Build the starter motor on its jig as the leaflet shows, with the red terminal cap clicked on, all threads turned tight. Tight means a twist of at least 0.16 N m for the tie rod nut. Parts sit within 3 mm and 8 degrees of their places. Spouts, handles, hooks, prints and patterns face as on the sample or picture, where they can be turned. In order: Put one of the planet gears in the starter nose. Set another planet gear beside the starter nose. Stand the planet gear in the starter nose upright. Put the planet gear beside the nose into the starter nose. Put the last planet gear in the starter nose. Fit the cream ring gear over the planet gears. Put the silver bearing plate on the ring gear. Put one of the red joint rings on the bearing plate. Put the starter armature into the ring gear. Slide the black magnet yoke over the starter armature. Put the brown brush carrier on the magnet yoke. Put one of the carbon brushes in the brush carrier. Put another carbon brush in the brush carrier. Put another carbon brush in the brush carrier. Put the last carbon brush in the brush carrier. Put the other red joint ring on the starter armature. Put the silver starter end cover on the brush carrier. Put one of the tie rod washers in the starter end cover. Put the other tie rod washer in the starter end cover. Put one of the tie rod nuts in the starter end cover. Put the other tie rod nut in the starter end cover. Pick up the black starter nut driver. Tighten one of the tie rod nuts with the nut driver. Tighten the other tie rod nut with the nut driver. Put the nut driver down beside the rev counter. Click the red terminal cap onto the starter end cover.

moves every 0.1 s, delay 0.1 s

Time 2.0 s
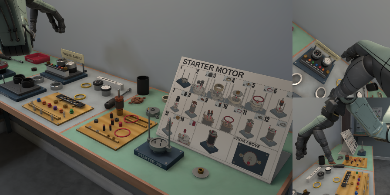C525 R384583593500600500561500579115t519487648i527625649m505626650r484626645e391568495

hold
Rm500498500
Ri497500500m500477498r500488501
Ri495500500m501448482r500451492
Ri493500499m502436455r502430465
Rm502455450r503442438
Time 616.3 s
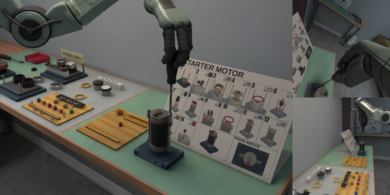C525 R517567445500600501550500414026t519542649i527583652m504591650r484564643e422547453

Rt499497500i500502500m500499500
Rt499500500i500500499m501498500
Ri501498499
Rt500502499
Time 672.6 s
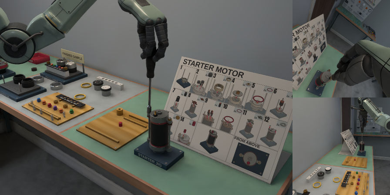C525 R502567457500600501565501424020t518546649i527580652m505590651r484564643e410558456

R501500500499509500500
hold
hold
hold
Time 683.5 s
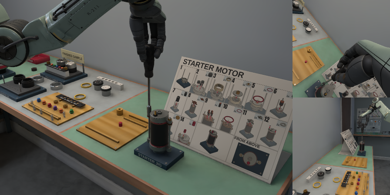C525 R497567453500600500531500595018t518546649i528579650m505587650r484564643e419552430

Ri499497500m500494499
Rt500506498
Rt500505498
hold
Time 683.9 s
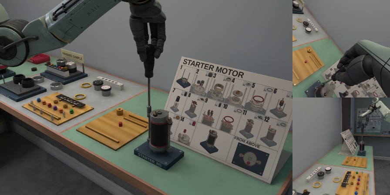C525 R497567453500600501531499595017t519547649i527578650m505587651r484564643e419552430

hold
R499500501499510500500
R499500503499522500500
R499500505500533500500
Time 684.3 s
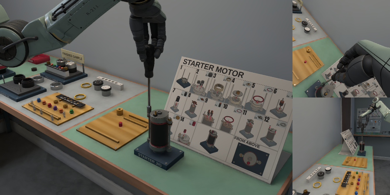C525 R497567453500600500541500591017t518546649i527577650m505586651r484563643e415555431

R500500505500541500500
R501500506500543500500
R502500506500544500500
R503500506499544500500
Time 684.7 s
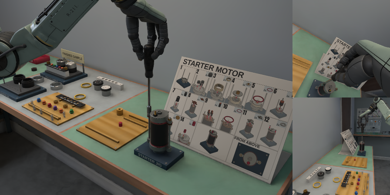C525 R497567455499600501581500558017t518546649i527577650m505586651r484563643e408562435

R504500505499544500500
R505500504499545500500
R505500503499544500500
R505500503499544500500
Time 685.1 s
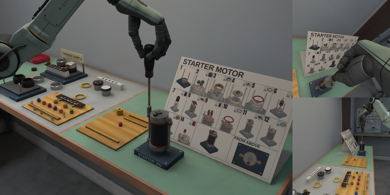C525 R499567457500600501600500494017t518546649i527577650m505586651r484563643e403565445

R506500502499546500500
R506500501499544501500
R505500500499536501500
R504500500499526500500
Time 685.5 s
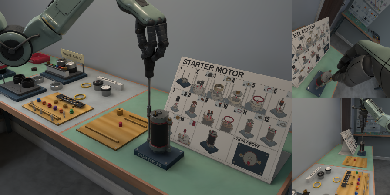C525 R501567457500600501574501433017t518546649i527577650m505586651r484563643e408560455

R502500500499514500500
hold
hold
Rt500494500i500504500m500504500
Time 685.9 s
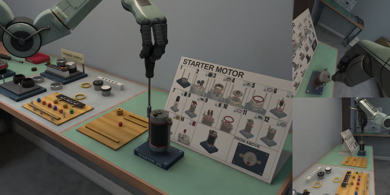C525 R502567457501600500556500417017t518546649i527577650m505586651r484563643e412556458

R500500500t500496500i500503500
Rt501496499i500503500m500504500r500500501
Rt500497500i500503500
Rt500499500i500501500m500499500r500499501
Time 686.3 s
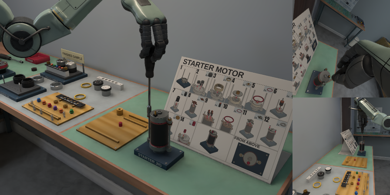C525 R502567457500600500556500417024t518542648i527580650m505590651r484564644e412556458

Rm500499500r500499500
Ri500499500r500500499
Ri500499500
hold
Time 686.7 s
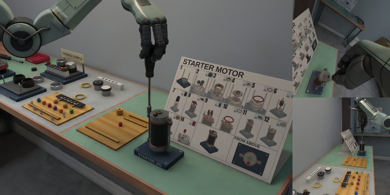C525 R502567457500600500556500417026t519541648i527581650m505589651r484563644e412556458

hold
R498500500500490500500
R497500500500478500500
R495500500500466500500
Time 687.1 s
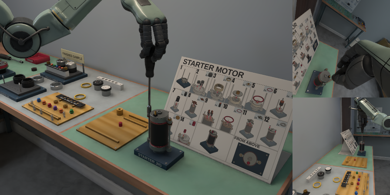C525 R502567457500600500561500421026t519541648i527581650m505589651r484563643e411557457

R494500500501458500500i500501500
R493500499501455500500t499500500
R494500498500455500500m500500499
R495500497500455500500
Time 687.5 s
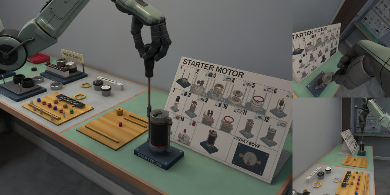C525 R500567458500600500595500468026t518541648i527581650m505589651r484563643e404563449

R496500496501456500500
R496500495501456500500
R497500495501456500500i500501500
R497500494501455501500
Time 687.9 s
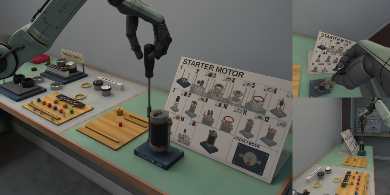C525 R498567456500600499594500534026t518541648i527581650m505589650r484563643e404564439

R498500494501455501500
R500499494501458501500
R501499495501465501500
R501499496501474501500
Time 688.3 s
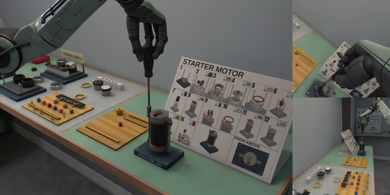C525 R497567454500600499553500585027t518540648i527582650m505589650r484563643e414557432

R500500498501487500500
hold
R499499500500500500500
hold
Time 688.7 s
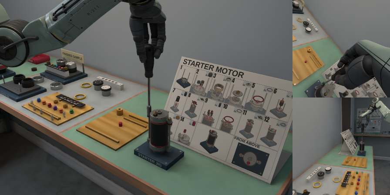C525 R497567453500600501531499595027t518540648i527582650m505589650r484563643e418553430

R500500500t500503500i500497500m500497500
Rt501506500m500496500
Rt501506500i500497500
Rt501507499i500496500m501496500
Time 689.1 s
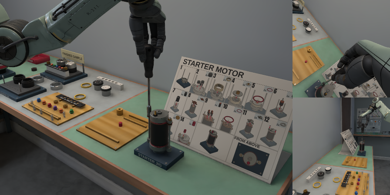C525 R497567452500600500531500595023t518542649i527580650m505588650r484563643e418552430

Rt501510498i500496500m501495500
Rt501512497i500496500
Rt501513496i500495499m501494498
Ri500493498m501493498
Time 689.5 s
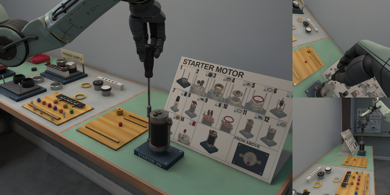C525 R497567453500600500531500595019t519545649i527579651m506588651r484563643e418552430

Rt500511497m500493498
hold
hold
R500500502500510501500
R500501503500522501500
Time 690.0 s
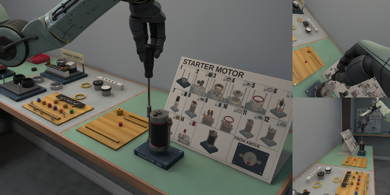C525 R497567453500600500533500594019t518545649i528577650m505588651r484563643e418553430

R499501505499533500500
R500500506499540500500
R501501506500544500500
R502501506500545499500
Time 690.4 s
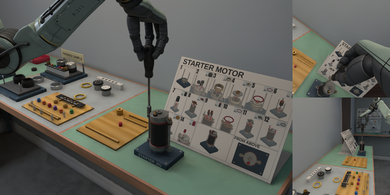C525 R497567455499600500576501565019t518545649i528577650m505588651r484563643e408561435

R503501505499545499500
R504501505499544500500
R505500504500544500500
R506501503499545500500
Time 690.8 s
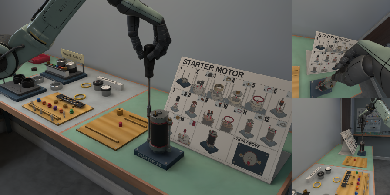C525 R498567457499600501600501503019t518545649i528577650m505588651r484563643e403564445

R506501502499545500500
R506500502499546500500
R506500501499544500500
R505500500499536500500
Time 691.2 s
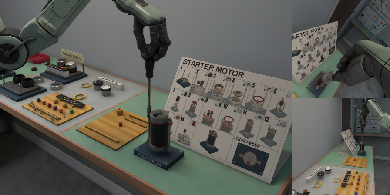C525 R501567457500600501584501446019t518545649i528577650m505588651r484563643e406561452

R504500499499526500500
R501500499499514500500
hold
R500500500
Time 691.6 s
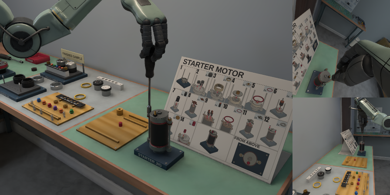C525 R502567457500600500556500417019t518545649i528577650m505588651r484563643e412556458

hold
hold
Rt500494500i500504500m500503499
Rt501495500i500503500
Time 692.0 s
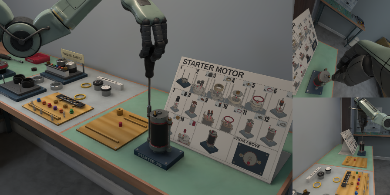C525 R502567457500600500556500417019t518545649i528577650m505588651r484563643e412556458

Ri500503500m500503499
Rt499493500i500502500
Rt499497500m500499500
Rt499500500
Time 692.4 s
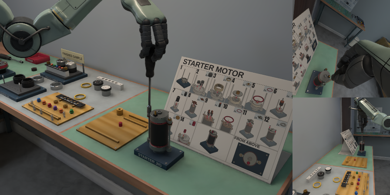C525 R502567457500600500556500417028t518539649i528581650m505591649r484563643e412556458

Rt500503499
Rt500503499
hold
Ri500501500
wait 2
R499500500500490500500
